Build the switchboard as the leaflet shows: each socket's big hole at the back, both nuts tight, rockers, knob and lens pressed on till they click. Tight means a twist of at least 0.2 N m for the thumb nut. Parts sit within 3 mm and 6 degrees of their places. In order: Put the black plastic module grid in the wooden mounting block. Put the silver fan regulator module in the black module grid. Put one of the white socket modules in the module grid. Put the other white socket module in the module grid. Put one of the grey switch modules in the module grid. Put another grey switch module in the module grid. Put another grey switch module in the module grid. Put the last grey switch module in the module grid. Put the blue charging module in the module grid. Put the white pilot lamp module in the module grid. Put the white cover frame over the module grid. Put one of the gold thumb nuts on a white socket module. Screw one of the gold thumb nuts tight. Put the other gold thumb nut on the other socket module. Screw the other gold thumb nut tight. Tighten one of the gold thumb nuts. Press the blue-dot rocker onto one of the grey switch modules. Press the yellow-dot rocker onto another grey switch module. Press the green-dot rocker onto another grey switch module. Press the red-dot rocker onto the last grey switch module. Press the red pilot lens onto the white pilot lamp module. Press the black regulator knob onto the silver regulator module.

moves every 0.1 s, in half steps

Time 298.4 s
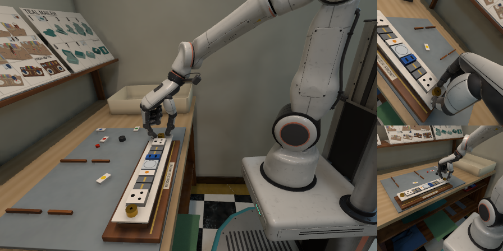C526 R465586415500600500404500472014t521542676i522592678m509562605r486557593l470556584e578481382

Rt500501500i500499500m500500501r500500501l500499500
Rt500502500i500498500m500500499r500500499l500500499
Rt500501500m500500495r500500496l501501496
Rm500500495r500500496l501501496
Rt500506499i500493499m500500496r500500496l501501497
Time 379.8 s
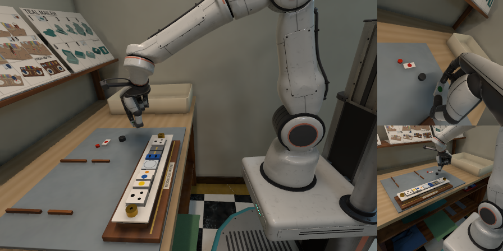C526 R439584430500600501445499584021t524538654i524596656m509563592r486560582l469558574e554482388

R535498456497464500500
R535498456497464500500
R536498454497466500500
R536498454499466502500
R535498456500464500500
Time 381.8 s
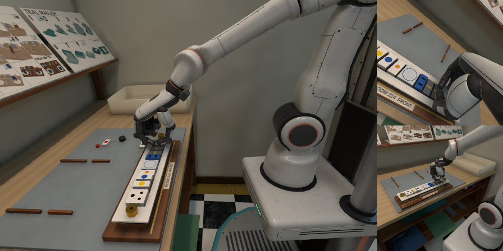C526 R464588396500600500400500507000t524553655i526576657m509561605r486557594l470555584e590483381

Rt500504500i500497500
Rt500504500
R499502502t500505499
Rt501502498i501497498m499501499r500500499
Rt501503498i501495497m500500496r500500496l500501497
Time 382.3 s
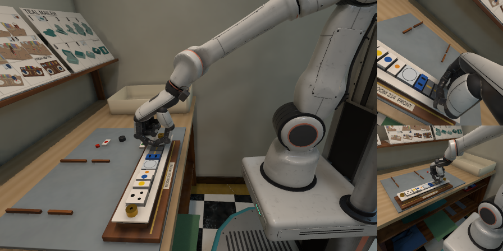C526 R464588396500600500400500507000t524557654i527574657m509562604r486557593l470555584e590482381

Rm500500495r500500496l501500496
Rm500500495r500500496l501501496
R500492500500498500500t500501499i500499499m500500498l501500499
R498480503500494500500t500491500i499511500m500500502r500500501l500500502
R495478509500484500500t499482501i498517500m500499504r500500503
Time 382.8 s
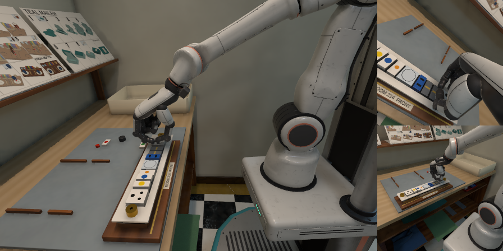C526 R463585397500600501400500503000t524551654i526580656m509562601r486557590l470556581e590483381

R490486515500474500500t499479501i497520500m499499504r500500503l500500503
R487494520498468499500t499485501i498517500m499500503r500500503l500500503
R483498522497464500500t500492501m500501502
R483498522499464502500t500497500
R483500522500464500500t500499499
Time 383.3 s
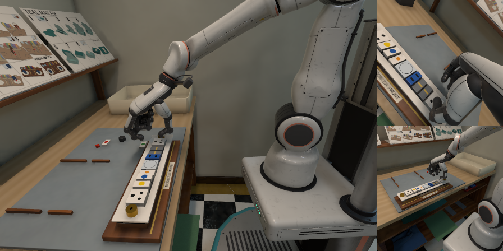C526 R459584402500600500404500471028t523532655i524601656m509562605r486557593l470556585e580481382

R486500522500464500500
R486500522500464500500
R486500522498464499500
R486500522498464499500
R484500523500464500500
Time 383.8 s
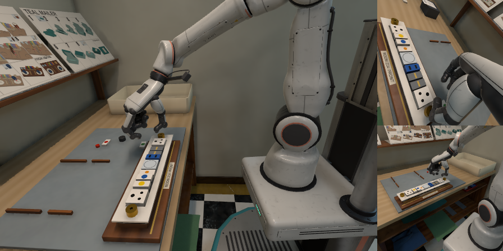C526 R455584407500600500420500440028t523532655i524601656m509562605r486557593l470556585e566481388

R484500520500464500500
R486502522498464499500
R486500522498464499500
R484500520500464500500
R485500519500464500500
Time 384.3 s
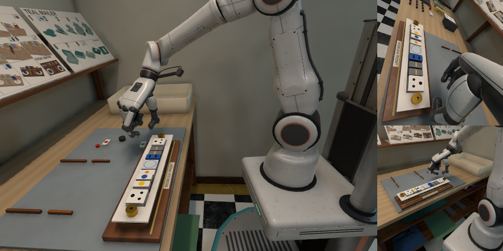C526 R451584413499600500443500418028t523532655i524601656m509562605r486557593l470556585e551484397

R487500520500464497500
R486500522500464497500
R484504520500464500500
R485506519500464500500
R487510520500464497500
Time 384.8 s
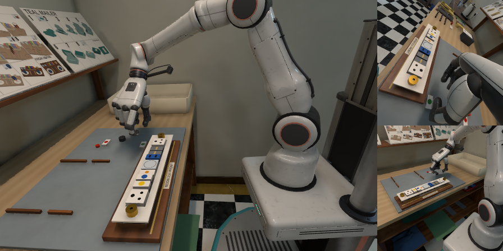C526 R446585419499600500478500402028t523532655i524601656m509562605r486557593l470556585e537490405

R487514520500464497500
R488526516501470498500
R491542511501478498500
R497550508501488498500
R500548503
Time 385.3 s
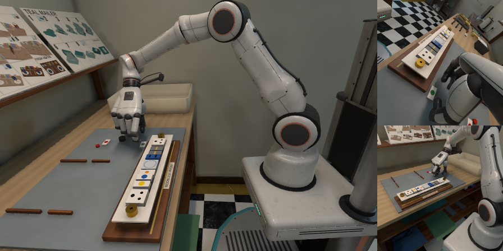C526 R443595423500600500500500400028t523532655i524601656m509562605r486557593l470556585e525498410

R501534498
hold
hold
R503498500
hold
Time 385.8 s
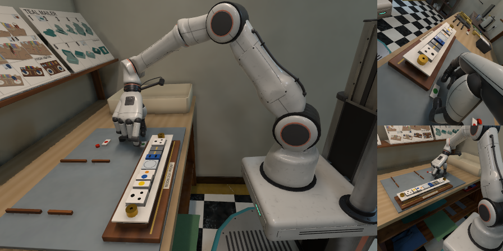C526 R444599422500600500499500400028t523532655i524601656m509562605r486557593l470556585e524499411

R503504500
R506514499
R507522501
R504524501
R503518500
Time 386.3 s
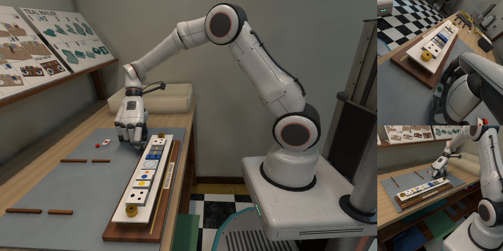C526 R444604422501600500499500400028t523532655i524601656m509562605r486557593l470556585e524500411

R501510498
R501504498
hold
hold
Rt501505500i500498501
Rt501508500i500496501
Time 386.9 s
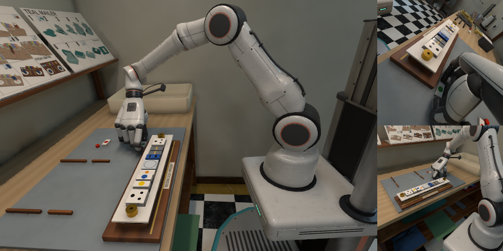C526 R444604422500600500499500400025t524535655i524600656m509562605r486557593l470556585e523500412

Ri500496500
Ri500495500
Rt499498500i500499500
Rt500500499i501497499m500500497r500501497l501500497
Rt500501499m500499495r500500496l501501496
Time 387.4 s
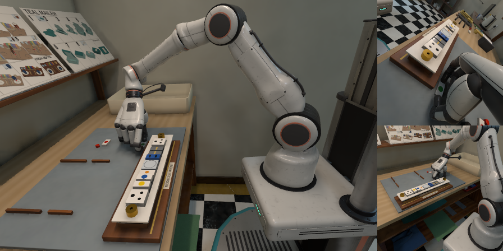C526 R444605422500600500499500400021t524538654i524598656m509562603r486557591l470556583e523500411

Rt500503499i500496499m500500495r500500496
Rm500500495r500500496l501501496
Rm500500496r500500496
R502500501m500500496r500501496l500501497
Rm500500496r500501496l500501497
